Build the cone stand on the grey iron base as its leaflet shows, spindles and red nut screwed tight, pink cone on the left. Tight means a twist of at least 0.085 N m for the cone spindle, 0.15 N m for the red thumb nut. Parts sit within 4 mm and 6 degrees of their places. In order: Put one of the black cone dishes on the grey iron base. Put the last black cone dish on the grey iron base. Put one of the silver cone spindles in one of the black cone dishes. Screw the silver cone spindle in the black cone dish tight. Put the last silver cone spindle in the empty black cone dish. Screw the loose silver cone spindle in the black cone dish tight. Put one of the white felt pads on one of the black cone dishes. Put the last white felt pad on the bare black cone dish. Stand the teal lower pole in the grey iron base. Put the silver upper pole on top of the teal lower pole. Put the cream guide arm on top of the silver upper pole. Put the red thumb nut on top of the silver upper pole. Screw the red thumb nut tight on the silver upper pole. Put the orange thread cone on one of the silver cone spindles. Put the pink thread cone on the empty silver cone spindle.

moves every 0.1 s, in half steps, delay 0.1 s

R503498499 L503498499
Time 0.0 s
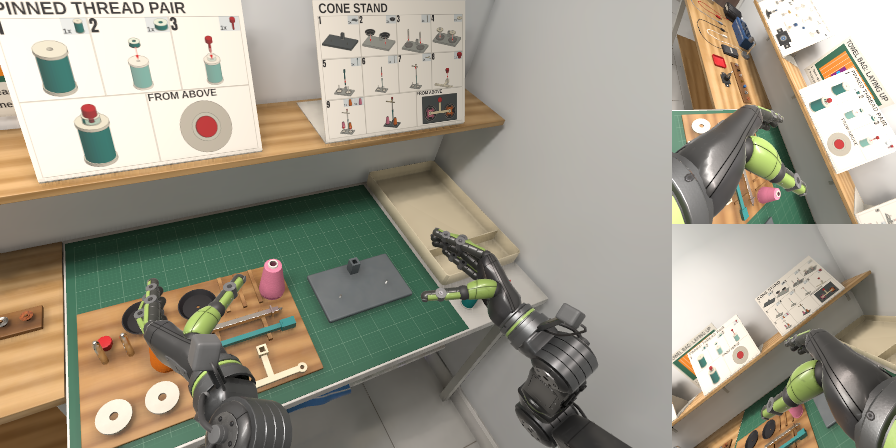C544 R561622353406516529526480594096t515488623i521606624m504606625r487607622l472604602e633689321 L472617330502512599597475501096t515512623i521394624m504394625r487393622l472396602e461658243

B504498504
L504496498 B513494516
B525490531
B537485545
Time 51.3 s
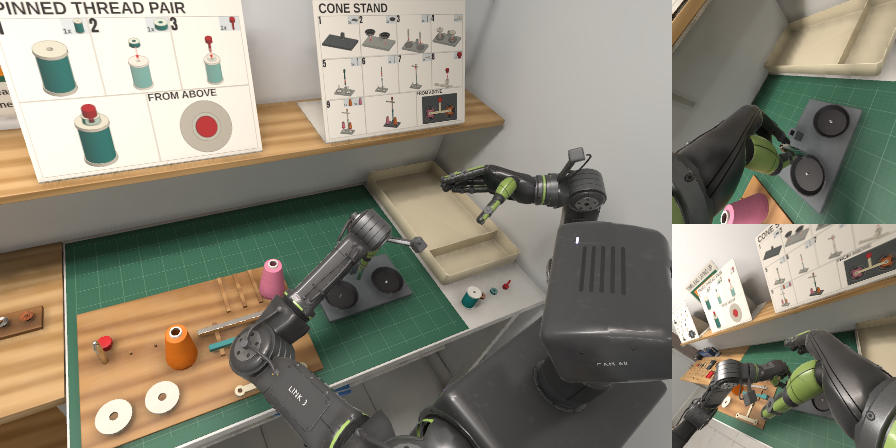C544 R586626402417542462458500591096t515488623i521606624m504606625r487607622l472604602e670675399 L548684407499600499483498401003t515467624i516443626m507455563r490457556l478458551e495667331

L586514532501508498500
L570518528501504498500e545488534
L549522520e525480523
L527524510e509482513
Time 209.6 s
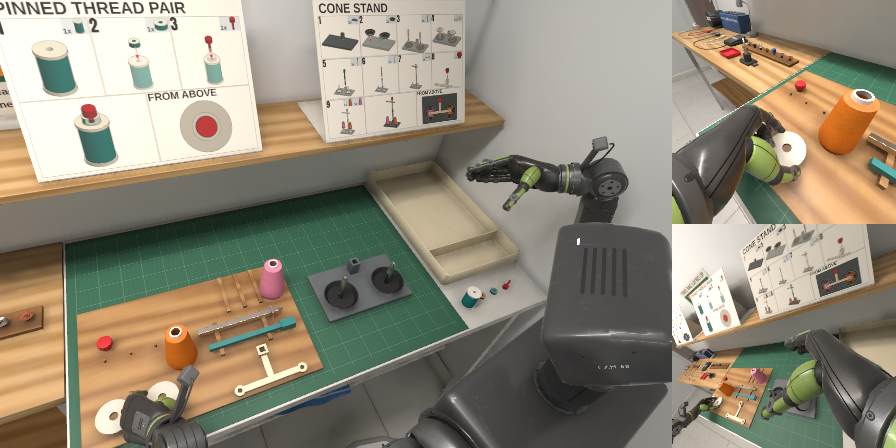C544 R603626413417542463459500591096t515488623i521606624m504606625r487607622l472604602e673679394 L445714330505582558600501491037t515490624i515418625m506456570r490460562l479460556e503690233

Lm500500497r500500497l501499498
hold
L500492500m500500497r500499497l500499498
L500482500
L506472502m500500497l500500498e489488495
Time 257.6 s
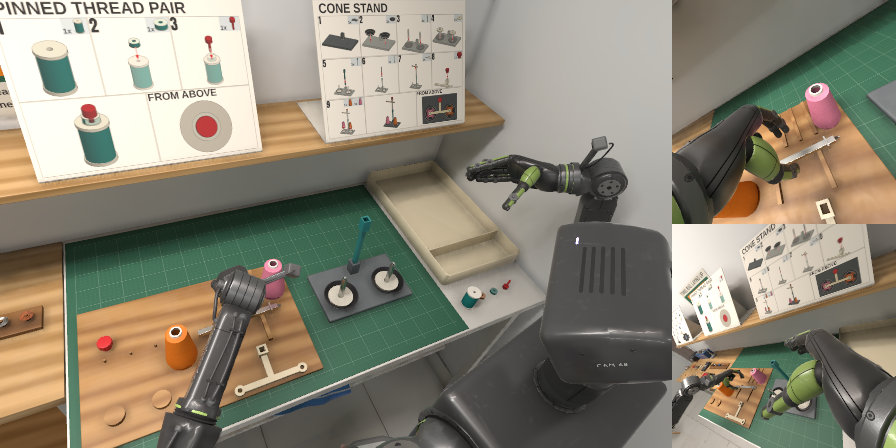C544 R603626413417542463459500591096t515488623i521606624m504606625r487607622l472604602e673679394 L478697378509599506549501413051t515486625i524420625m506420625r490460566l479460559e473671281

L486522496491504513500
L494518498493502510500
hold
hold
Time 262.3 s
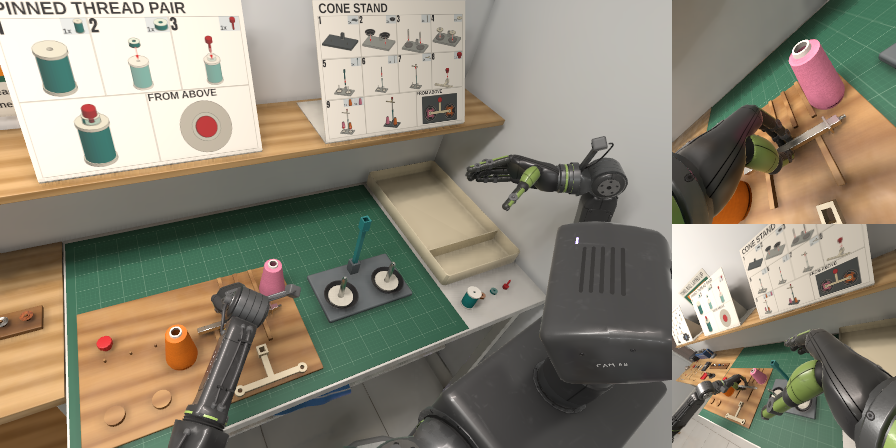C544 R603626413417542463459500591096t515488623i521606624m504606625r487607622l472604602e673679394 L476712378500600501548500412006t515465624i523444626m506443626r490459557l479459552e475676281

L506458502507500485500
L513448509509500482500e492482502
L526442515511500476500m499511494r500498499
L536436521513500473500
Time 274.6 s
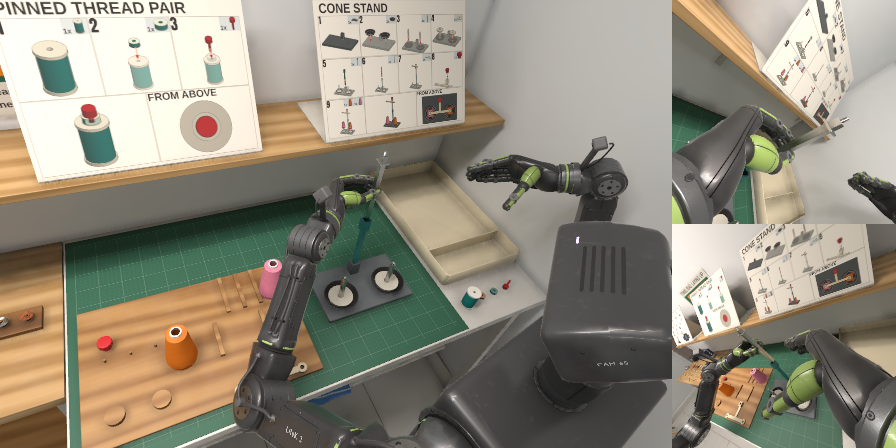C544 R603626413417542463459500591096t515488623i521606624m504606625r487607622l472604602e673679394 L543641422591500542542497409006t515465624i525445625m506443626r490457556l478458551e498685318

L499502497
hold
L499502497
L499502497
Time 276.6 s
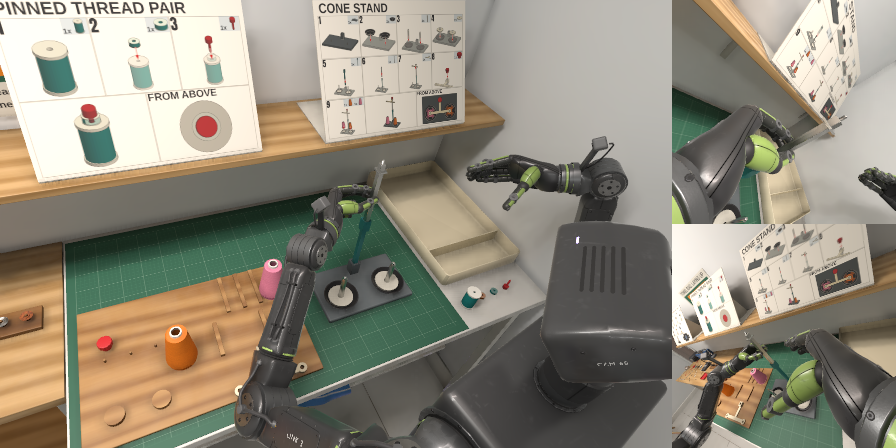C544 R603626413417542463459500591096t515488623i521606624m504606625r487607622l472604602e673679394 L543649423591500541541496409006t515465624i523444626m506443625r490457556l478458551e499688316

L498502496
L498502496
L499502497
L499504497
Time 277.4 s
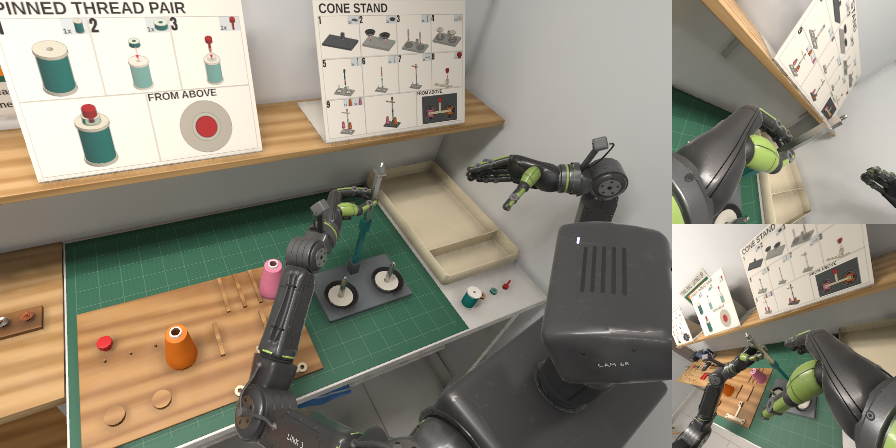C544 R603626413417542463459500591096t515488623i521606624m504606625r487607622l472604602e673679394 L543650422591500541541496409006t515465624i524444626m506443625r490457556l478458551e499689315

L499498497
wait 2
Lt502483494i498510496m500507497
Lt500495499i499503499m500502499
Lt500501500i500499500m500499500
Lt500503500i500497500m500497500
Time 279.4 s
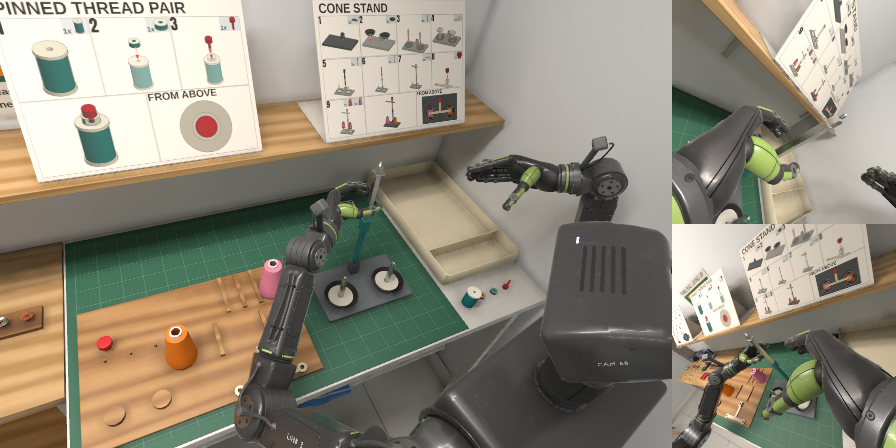C544 R603626413417542463459500591096t515488623i521606624m504606625r487607622l472604602e673679394 L543650422591500541541496409050t515486624i523420625m506421625r490460566l479461559e499689315

L474496485499504502500
L469498482498506506500
L464498482497510512500
L464498479495516518500
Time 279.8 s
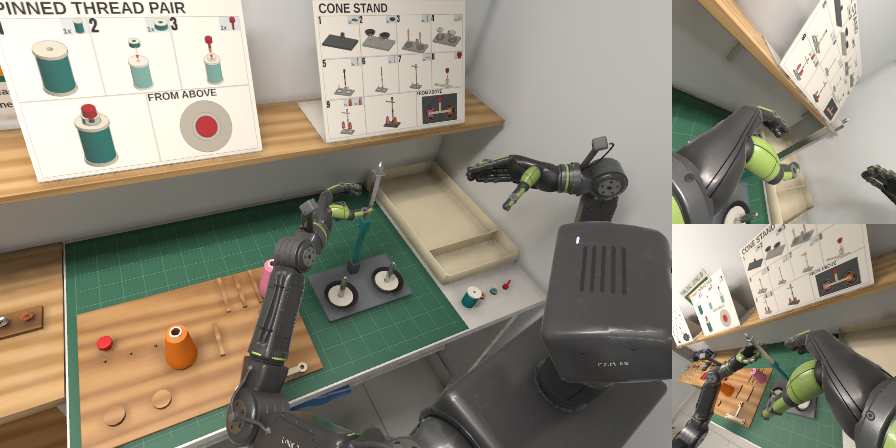C544 R603626413417542463459500591096t515488623i521606624m504606625r487607622l472604602e673679394 L537650420592503539539496408050t515486624i523420625m506421625r490460566l479461559e495687313

L459502471494520525500
L458504466494522527500
L461506461497522527500
L463510457500522526500
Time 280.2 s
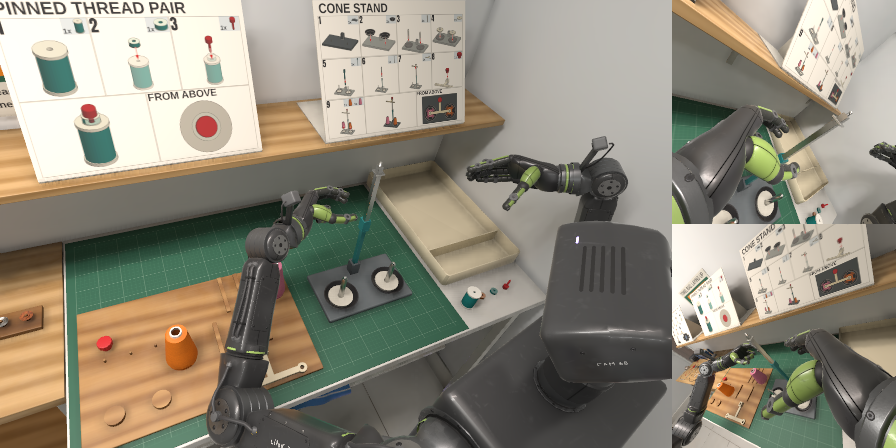C544 R603626414417542463459500591096t515488623i521606624m504606625r487607622l472604602e673679394 L529652414595520526527498404050t515486624i523420625m506421625r490460566l479461559e488680311

L467514455502522527500
L470514454504522527500
L472516455506522528500
L473518457507524526500
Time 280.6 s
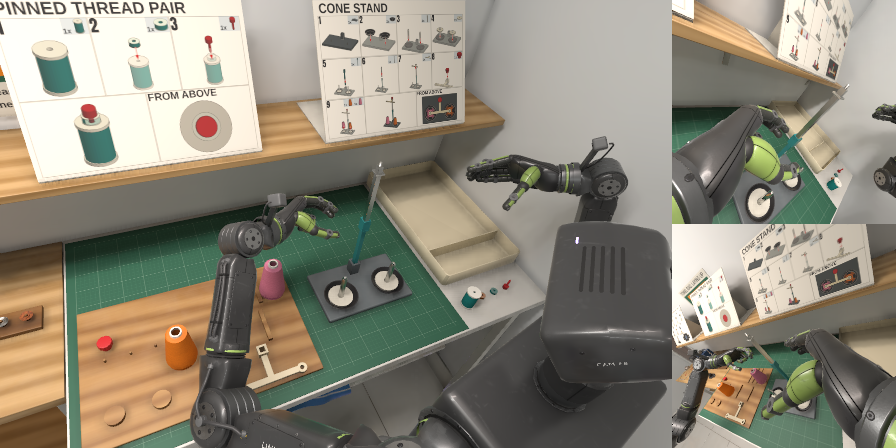C544 R603626413417542463459500591096t515488623i521606624m504606625r487607622l472604602e673679394 L521656404591539511511503401050t515486624i523420625m506421625r490460566l479461559e483676308

L476518456508524524500
L478516457510522525500
L479518458510522525500
L482518458511524524500
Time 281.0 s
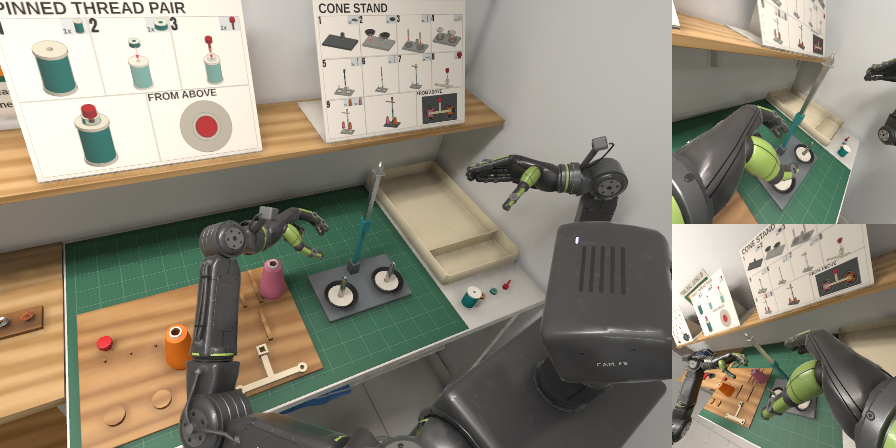C544 R603626414417542463459500591096t515488623i521606624m504606625r487607622l472604602e673679394 L516661394583556499492509401050t515486624i523420625m506421625r490460566l479461559e480673305

L479520458511524524500
L480520461513522525500
L482518462514522523500
L483520460512524522500
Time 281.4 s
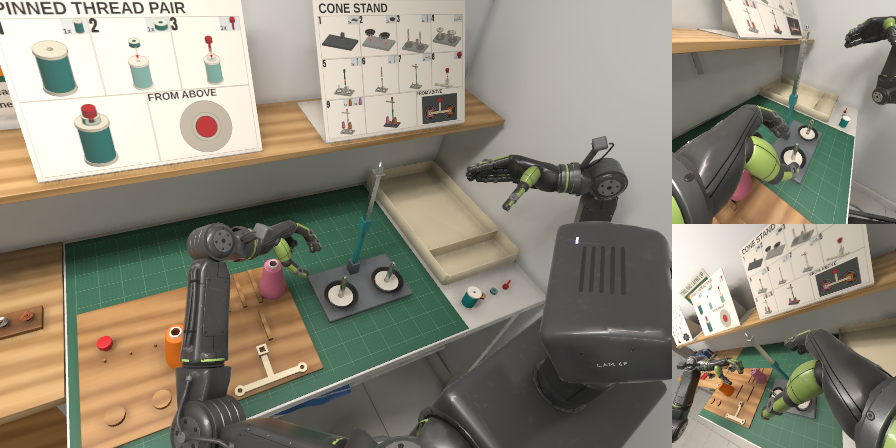C544 R603626413417542463459500591096t515488623i521606624m504606625r487607622l472604602e673679394 L511666385569571491473514405050t515486624i523420625m506421625r490460566l479461559e478672302

L484520461513524525500
L483520463513522525500
L483520463513520525500
L483522463513520525500
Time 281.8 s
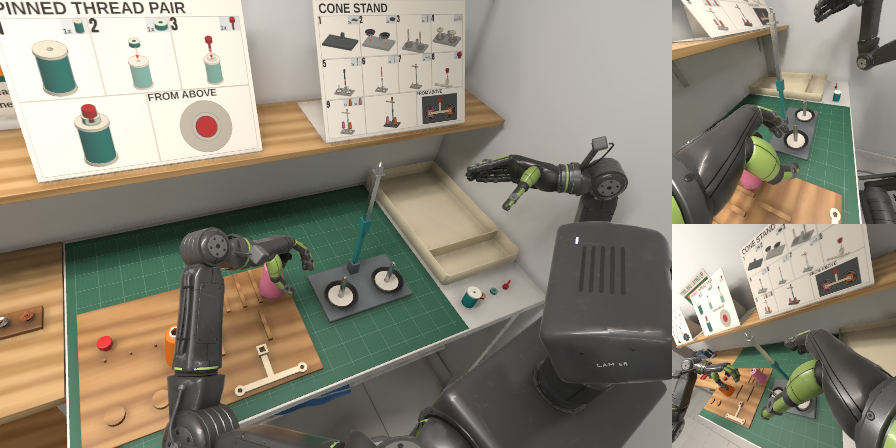C544 R603626413417542463459500591096t515488623i521606624m504606625r487607622l472604602e673679394 L507672377553584488454517413050t515486624i523420625m506421625r490460566l479461559e477672298

L482522465513520525500
L484524466514520526500
L486526467515520524500
L484526466515518524500
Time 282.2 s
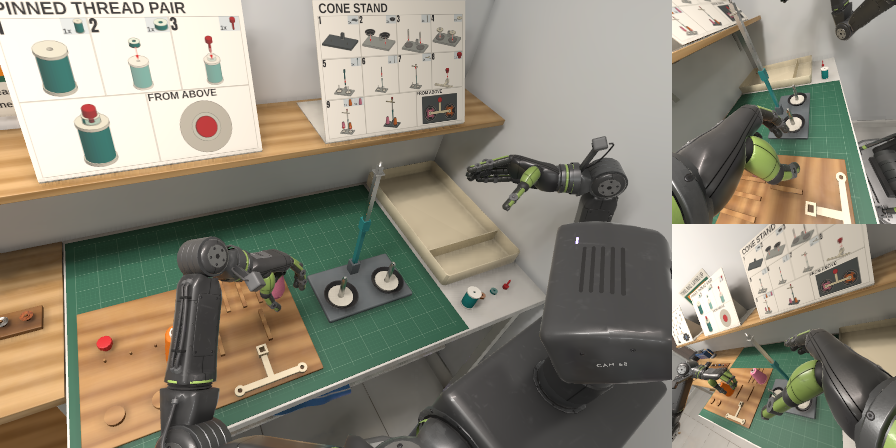C544 R603626413417542463459500591096t515488623i521606624m504606625r487607622l472604602e673679394 L502677370534594491438515423050t515486624i523420625m506421625r490460566l479461559e475672293

L485526469515518524500
L483528470517518525500
L485532471517518525500
L485534471517516525500
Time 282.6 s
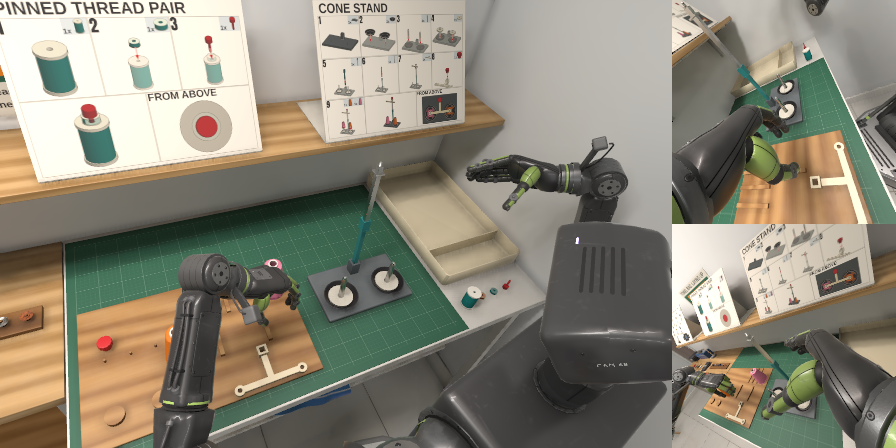C544 R603626413417542463459500591096t515488623i521606624m504606625r487607622l472604602e673679394 L498684364514599499426510434050t515486624i523420625m506421625r490460566l479461559e474673285

L486536474520516525500
L486538477521516523500
L489540481520516520500
L491542485521516519500
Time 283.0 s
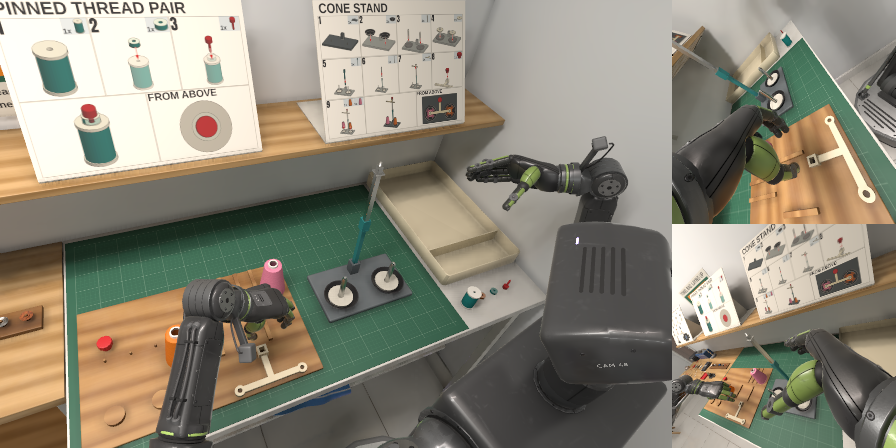C544 R603626413417542463459500591096t515488623i521606624m504606625r487607622l472604602e673679394 L494693359496599513417504445050t515486624i523420625m506421625r490460566l479461559e474674274

L495536490519514515500
L497528493515512510500
L499520497510510507500
L498514499507506504500
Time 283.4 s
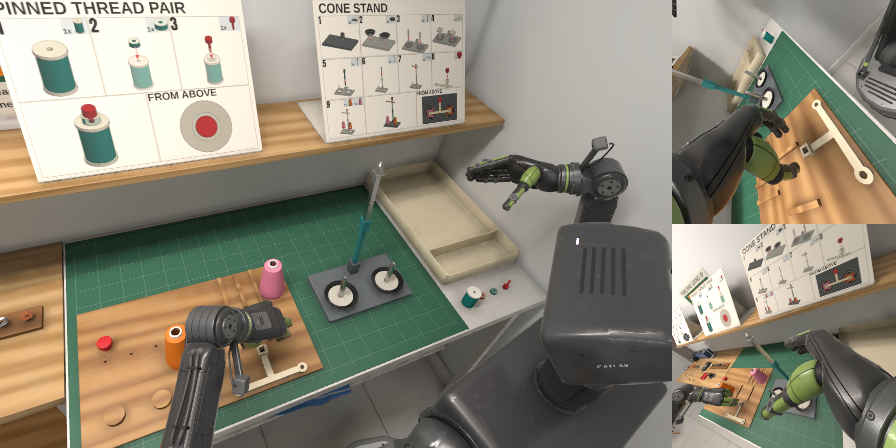C544 R603626413417542463459500591096t515488623i521606624m504606625r487607622l472604602e673679394 L492701357487595528411501455050t515486624i523420625m506421625r490460566l479461559e476677266

L500506500
hold
hold
hold
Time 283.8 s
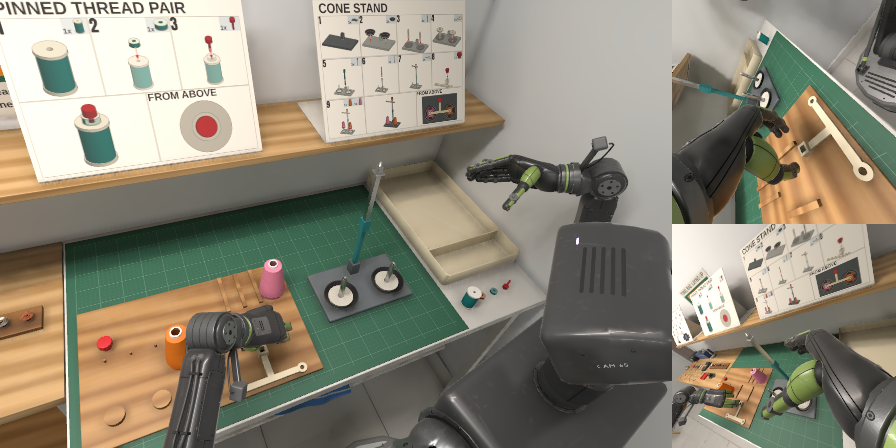C544 R603626413417542463459500591096t515488623i521606624m504606625r487607622l472604602e673679394 L492703358486594531410500457050t515486624i523420625m506421625r490460566l479461559e477677264

hold
hold
L501500498
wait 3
Lt500501500i500499500m500501499
Lt500507501i498491501m499514493
Lt500517501i495482501m499529477
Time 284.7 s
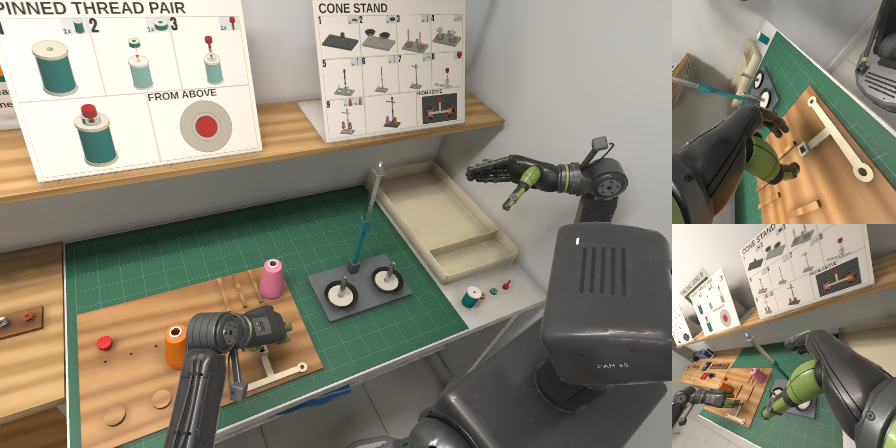C544 R603626413417542463459500591096t515488623i521606624m504606625r487607622l472604602e673679394 L492703358486594531410500457050t515486624i523420625m506422625r490460566l479461559e477677264

Lt500522499i493479499m500532459
Lt500519498i494484497m499519462
Li498492498m501507474
Li498496499
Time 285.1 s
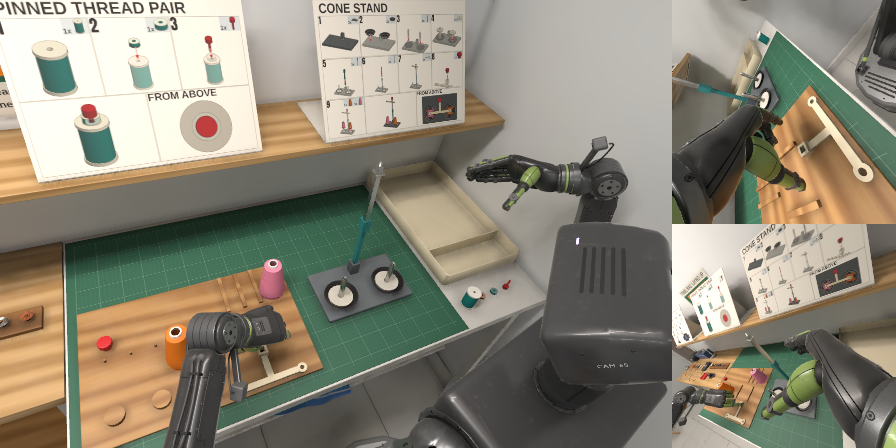C544 R603626413417542463459500591096t515488623i521606624m504606625r487607622l472604602e673679394 L492703358486594531410500457069t515510624i516396624m505455582r490460566l479461559e477677264

Lm501501495
Lt500498500i499501500
L500502500t500484501i499512501m500500499
L500508500502500501500t500484501i500512501
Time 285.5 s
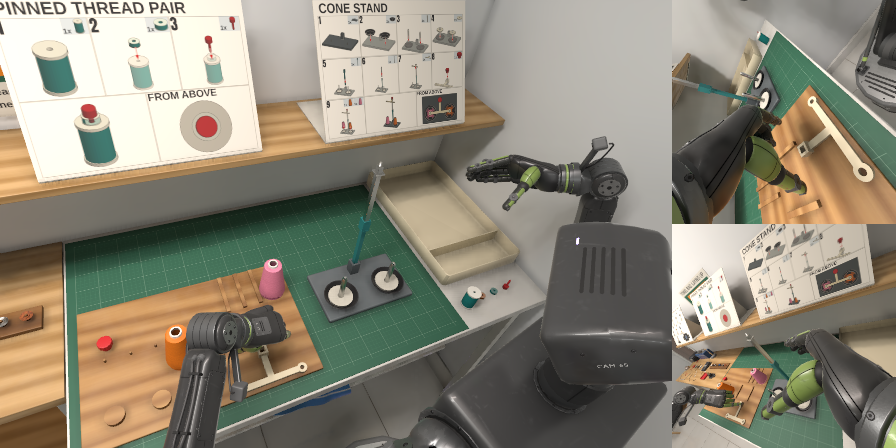C544 R603626413417542463459500591096t515488623i521606624m504606625r487607622l472604602e673679394 L492703358486594531410500457068t515510623i515397625m506457575r490460566l479461559e477677264

L502512501t500486500i500511500
L502512501t500487500i500510500
L503512499t500492500i500512500
L501512498t500492500i500512500
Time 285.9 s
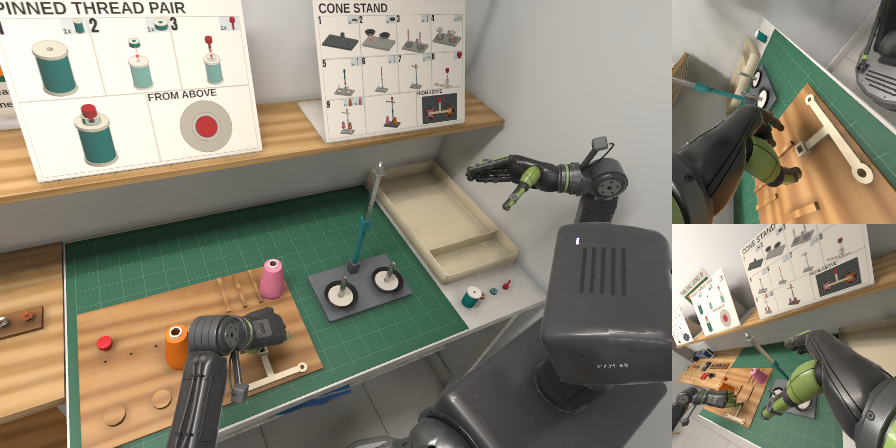C544 R603626413417542463459500591096t515488623i521606624m504606625r487607622l472604602e673679394 L492706358485594532410500457040t515490624i515413626m506457574r490460566l479461559e478678264

L500508500502500501500t500494500i500503500
Lt501480497i501513498m500500497r500500498l500500498
Lt500497500i500506499m500500499r500500499l501500500
Lt501486498i502519497m500500498r500500498l501500499
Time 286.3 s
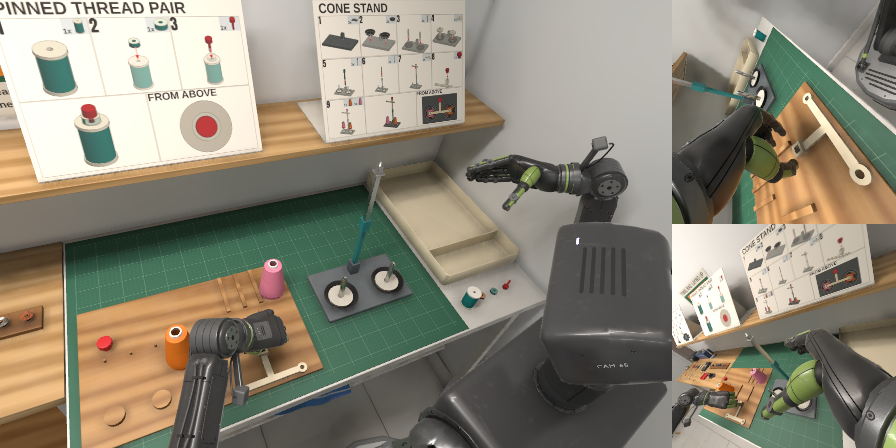C544 R603626413417542463459500591096t515488623i521606624m504606625r487607622l472604602e673679394 L492708358485593532410500457020t516476623i516426625m506456573r490460565l478461559e478679264

Lt499509501i499494501m500500502r500500501l500500501
L501506498i499492501
L500518500497498501500
L500524500
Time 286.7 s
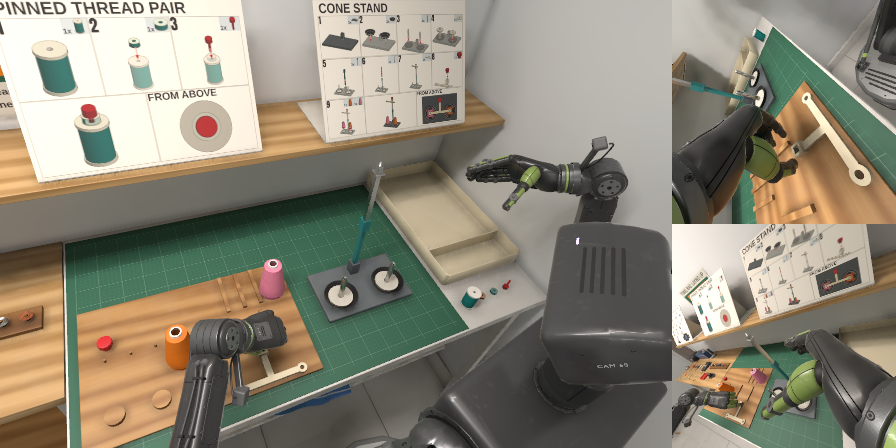C544 R603626413417542463459500591096t515488623i521606624m504606625r487607622l472604602e673679394 L492709358485594532410500457026t515482624i515424625m506457574r490460566l478461559e478679264

L500522500500500500500
L500520500
L500516500
L500508500
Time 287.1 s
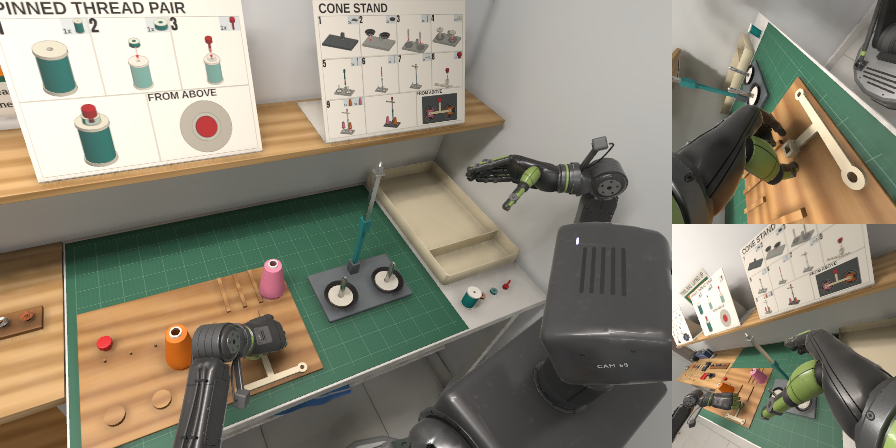C544 R603626413417542463459500591096t515488623i521606624m504606625r487607622l472604602e673679394 L492714359484594531410499457029t514484624i515423625m506456574r490460566l478461559e480681264

hold
hold
L499498497
L498500499
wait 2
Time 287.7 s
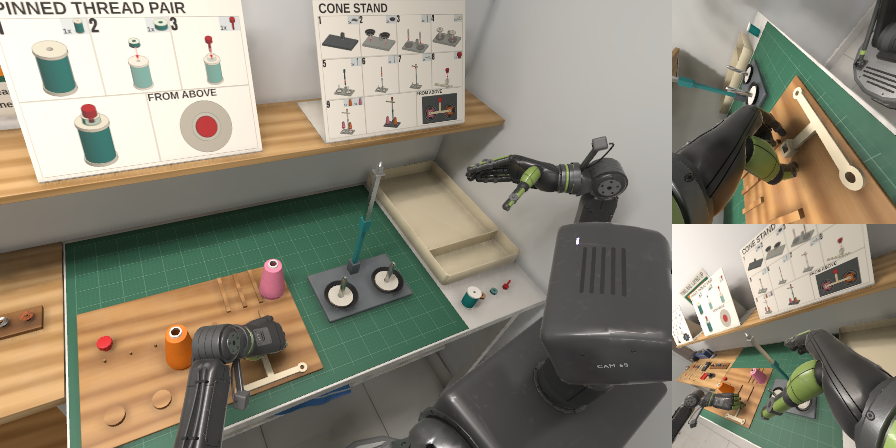C544 R603626413417542463459500591096t515488623i521606624m504606625r487607622l472604602e673679394 L492715359484594531410499457029t514484624i515423625m506456574r490460566l478461559e480682264

hold
Lt500495500i500505500
hold
Lt500495500i500505500
Lt500496500i500505500
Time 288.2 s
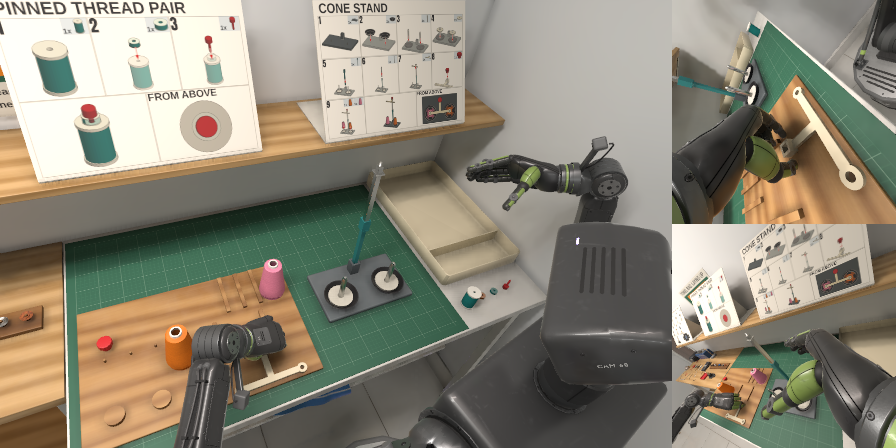C544 R603626413417542463459500591096t515488623i521606624m504606625r487607622l472604602e673679394 L492715359484594531410499457023t515480624i515427625m506457574r490460566l478461559e480682264

hold
Lt500497500i500505500
Lt500497500i500505500
Lt500497500i500505500
